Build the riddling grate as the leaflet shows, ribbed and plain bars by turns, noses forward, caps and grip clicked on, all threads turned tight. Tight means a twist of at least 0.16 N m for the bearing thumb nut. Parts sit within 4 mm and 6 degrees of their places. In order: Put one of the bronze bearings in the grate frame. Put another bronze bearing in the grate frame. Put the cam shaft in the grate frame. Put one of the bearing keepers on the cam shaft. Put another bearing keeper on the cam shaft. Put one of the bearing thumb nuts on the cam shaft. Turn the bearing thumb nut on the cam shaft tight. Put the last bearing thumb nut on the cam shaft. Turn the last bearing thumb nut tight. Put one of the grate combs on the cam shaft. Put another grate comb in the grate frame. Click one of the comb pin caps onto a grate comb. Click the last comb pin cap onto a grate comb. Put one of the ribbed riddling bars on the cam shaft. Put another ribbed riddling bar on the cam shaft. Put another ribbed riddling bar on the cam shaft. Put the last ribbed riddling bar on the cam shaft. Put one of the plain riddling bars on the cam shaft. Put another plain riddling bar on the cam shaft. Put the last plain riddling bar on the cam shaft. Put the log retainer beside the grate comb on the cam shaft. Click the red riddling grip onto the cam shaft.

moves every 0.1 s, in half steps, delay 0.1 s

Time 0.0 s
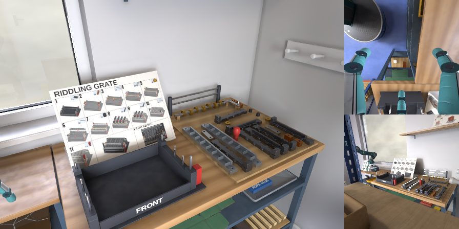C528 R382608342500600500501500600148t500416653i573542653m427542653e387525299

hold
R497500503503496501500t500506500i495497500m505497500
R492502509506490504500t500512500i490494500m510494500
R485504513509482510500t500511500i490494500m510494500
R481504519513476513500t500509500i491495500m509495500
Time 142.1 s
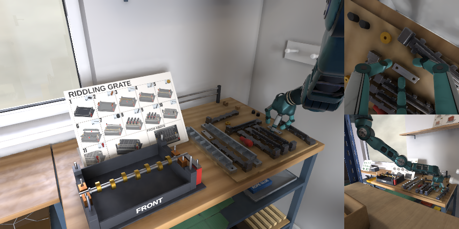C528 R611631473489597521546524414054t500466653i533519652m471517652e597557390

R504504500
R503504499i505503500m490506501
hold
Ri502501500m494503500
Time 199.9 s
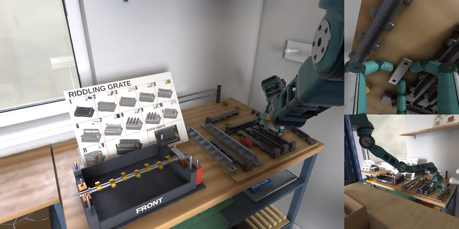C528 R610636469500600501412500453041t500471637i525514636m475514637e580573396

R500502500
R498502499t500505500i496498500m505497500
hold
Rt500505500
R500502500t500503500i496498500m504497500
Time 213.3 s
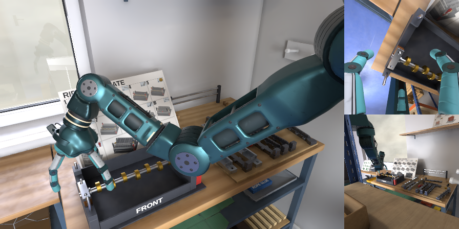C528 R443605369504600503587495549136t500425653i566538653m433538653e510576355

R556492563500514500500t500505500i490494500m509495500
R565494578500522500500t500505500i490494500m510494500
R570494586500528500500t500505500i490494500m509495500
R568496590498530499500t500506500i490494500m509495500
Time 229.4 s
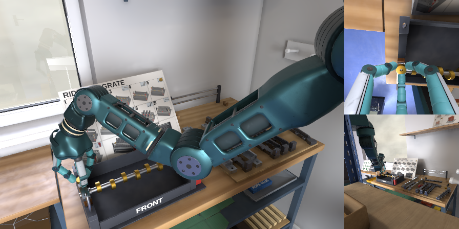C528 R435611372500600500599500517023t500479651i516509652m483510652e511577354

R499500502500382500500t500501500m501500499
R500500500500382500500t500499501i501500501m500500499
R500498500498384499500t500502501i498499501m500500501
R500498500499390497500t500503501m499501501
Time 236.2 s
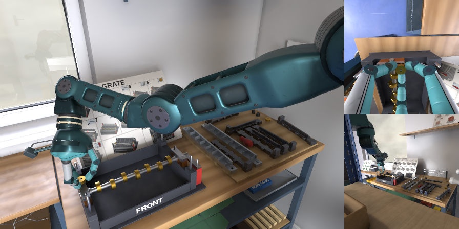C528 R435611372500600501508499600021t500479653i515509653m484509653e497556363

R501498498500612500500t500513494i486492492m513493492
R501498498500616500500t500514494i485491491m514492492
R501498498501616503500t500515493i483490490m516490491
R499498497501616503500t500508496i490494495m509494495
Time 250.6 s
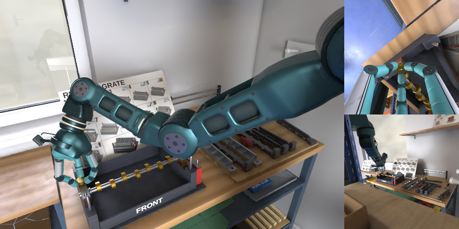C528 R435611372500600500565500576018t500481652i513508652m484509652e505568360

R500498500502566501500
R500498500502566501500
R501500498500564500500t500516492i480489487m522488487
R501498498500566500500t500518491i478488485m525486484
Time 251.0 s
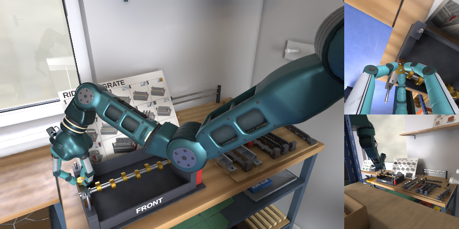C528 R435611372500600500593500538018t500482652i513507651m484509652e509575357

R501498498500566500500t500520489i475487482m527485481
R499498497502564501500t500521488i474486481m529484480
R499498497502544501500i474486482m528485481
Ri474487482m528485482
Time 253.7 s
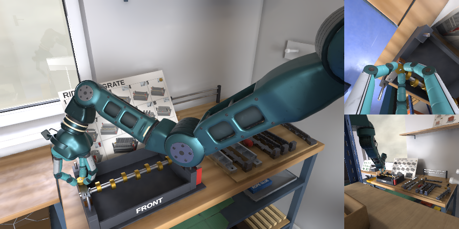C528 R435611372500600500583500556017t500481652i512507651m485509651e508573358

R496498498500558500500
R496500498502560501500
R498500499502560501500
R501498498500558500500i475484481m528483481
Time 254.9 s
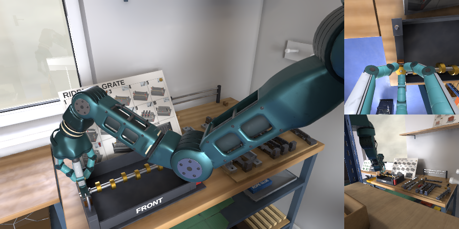C528 R435611373500600501600500493017t500484651i512507651m482510652e511578352

R499500497
R500500500500500500500i476487483m529482481
hold
hold
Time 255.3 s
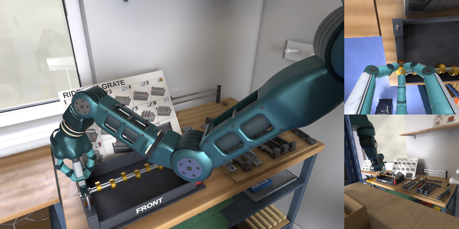C528 R435611373500600500600500495017t500484651i512507651m482510653e511578352

hold
Rt500513493i482491489m521487488
Rt500504498i494497497m507496497
Rt500499500i501500500m499500500
Rt500499500i501501500
Rt500498500i502501500m499501500
Rt500498500i502501500m499501500
Rt500495500i506503500m497502500
Rt500495500i507504500m497502499
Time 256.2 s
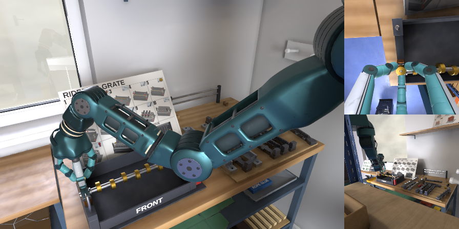C528 R435611373500600501600500494023t500481651i515509652m480512653e511578352

Ri505503500m499501499
Rt500498501
R500496500500502500500i501501501m501499500
R501482498500506500500
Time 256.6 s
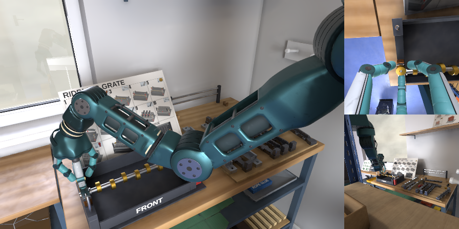C528 R435611373500600501600500493033t500476652i521512652m478513652e511578352

R502466496499506502500t500497500i503502500m498501500
R509448504501500507500
R519436517504490511500t500497500
R540434539507478514500i501501500
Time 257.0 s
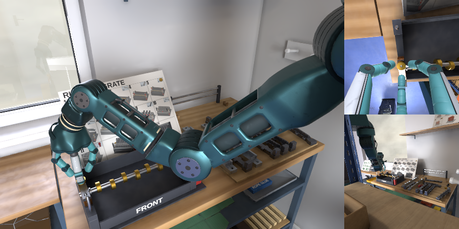C528 R436605372498600501600502491036t500474652i523513652m477513652e511577352

R556440557510468517500
R566452574516456518500
R565464582521448518500
R561474585526444515500
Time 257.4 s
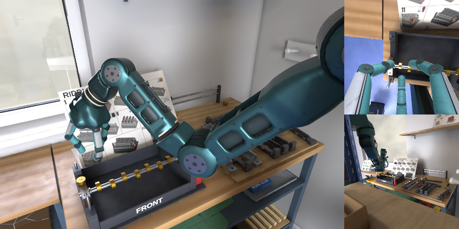C528 R446592383485599507598514513039t500472652i524514652m476514652e517580359

R559482586531446513500
R555484589538448514500
R554486588541452511500
R550490587546456509500
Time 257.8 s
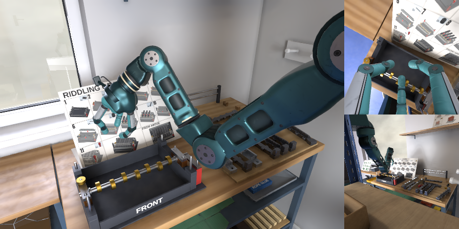C528 R457588402469593520583516553039t500472652i524514652m476514652e526582368

R548492586550458506500
R547494583554460501500
R547494583555464498500
R546496581559468495500
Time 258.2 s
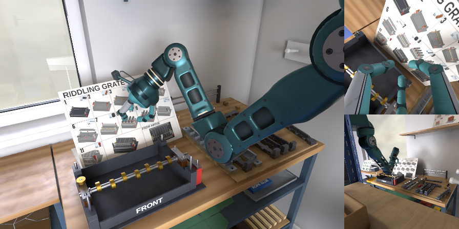C528 R467585420456581539562496578039t500472652i524514652m476514652e534584374

R545496578560472493500
R544498575559476488500
R545498574559478484500
R548498575558480477500
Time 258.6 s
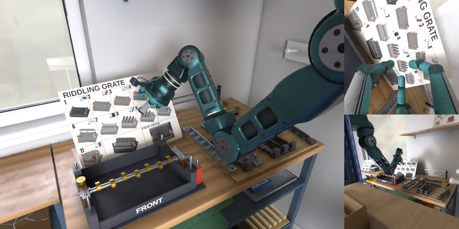C528 R477584437449562559544460580039t500472652i524514652m476514652e540585375

R551498574555482469500
R552496572550484460500
R554496571546486454500
R558498568543486451500
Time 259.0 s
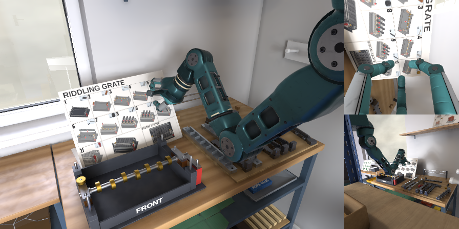C528 R487583453451547573521425562039t500472652i524514652m476514652e544585377

R562498564538486447500
R564498558533488444500
R567498553527488442500
R567498546522486440500
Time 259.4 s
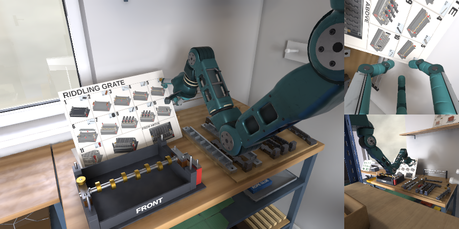C528 R500583466459542581484409539039t500472652i524514652m476514652e544583380

R571496542516486437500
R572498535509484439500
R574498532503484438500
R574496525494482439500
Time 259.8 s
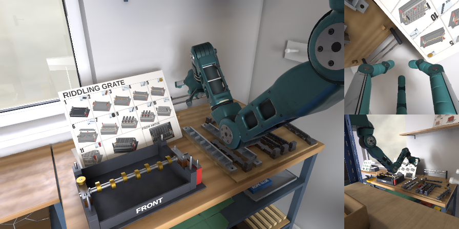C528 R516583475469549582443422525039t500472652i524514652m476514652e545581384

R572496520487478440500
R571496517479476443500
R572498514473474445500
R573498512471470451500
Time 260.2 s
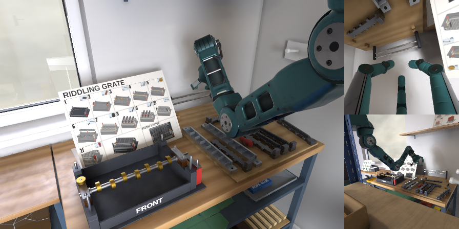C528 R531583480481566573413455518039t500472652i524514652m476514652e546576391

R575498508468468454500
R577498507469464456500
R580498506467460460500
R585500506466456463500
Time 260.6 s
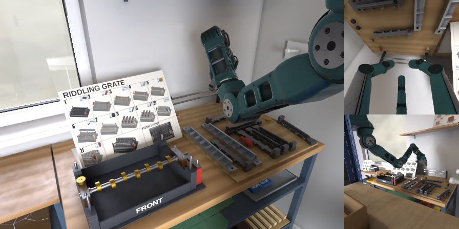C528 R547583481492585553401490502039t500472652i524514652m476514652e549569398

R587500505468454469500
R592500504467450475500
R595500506470446478500
R597500507473444482500
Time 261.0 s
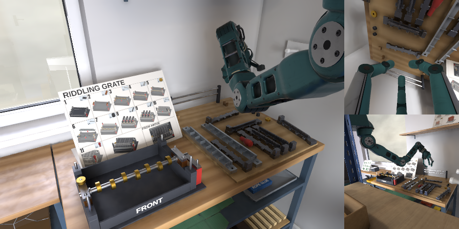C528 R566583481499596529405509469039t500472652i524514652m476514652e557564403

R598502509476442485500
R601502513480440491500
R604502521483442495500
R606504528486452496500
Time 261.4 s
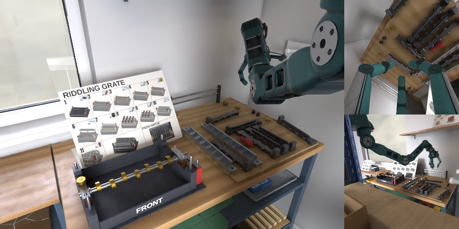C528 R586584483501599511428508431039t500472652i524514652m476514652e570560407

R601506534490462498500
R582508533493476501500
R559506530496490500500
R538508523497498501500
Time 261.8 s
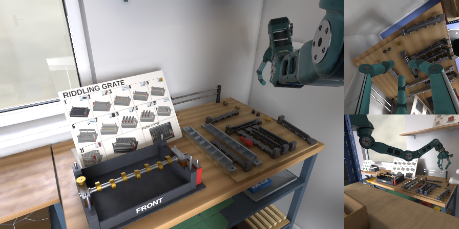C528 R607585489500600502450501414039t500472652i524514652m476514652e584547411

R525508517
R513504510
hold
hold
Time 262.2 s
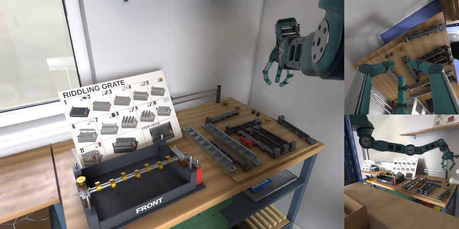C528 R613587493500600500451500413039t500472652i524514652m476514652e588537414

hold
hold
hold
R500504500
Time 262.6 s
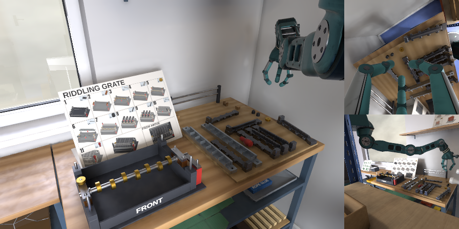C528 R613586493500600500450500413039t500472652i524514652m476514652e588537414

R500514500e500514500
R500528500e500530500
R500542500e500544500
R500550500e500548500
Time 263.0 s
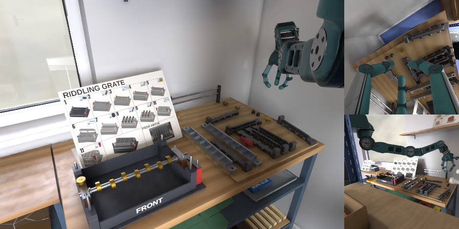C528 R613591493500600500450500413039t500472652i524514652m476514652e588541414

R500558500e498548499
R500552500e500544500
R500546500e500544500
R500544500e500546500
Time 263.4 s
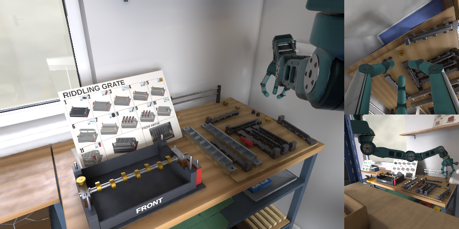C528 R613602493500600500450500413039t500472652i524514652m476514652e588550414

R500544500e500546500
R500544500e500546500
R500544500e500546500
R500546500e500546500
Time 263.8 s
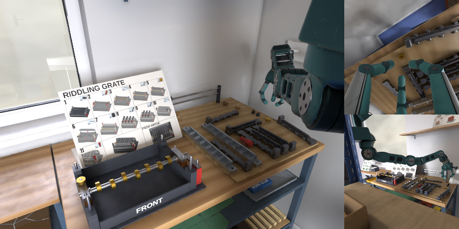C528 R613611493500600500450500413039t500472652i524514652m476514652e588560414

R500544500e500546500
R500540500e500544500
R500530500e500540500
R498518499e502526501
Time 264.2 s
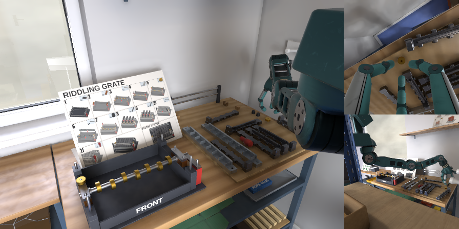C528 R613620493500600500450500413039t500472652i524514652m476514652e588569414

hold
hold
R500500500
hold
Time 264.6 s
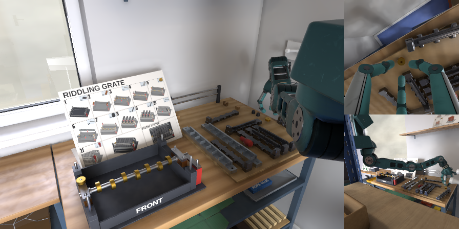C528 R613621493500600500450500413039t500472652i524514652m476514652e588572414

hold
R500510500
R498520499
R496530500498498499500
R495536502
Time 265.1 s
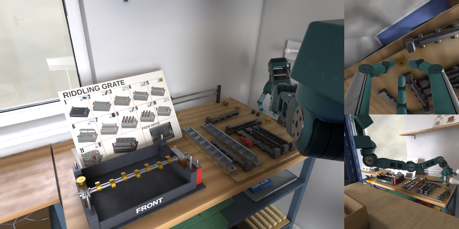C528 R613623493500600500450500413039t500472652i524514652m476514652e588573414

R497536501
R500532500
R500524500
R500516500
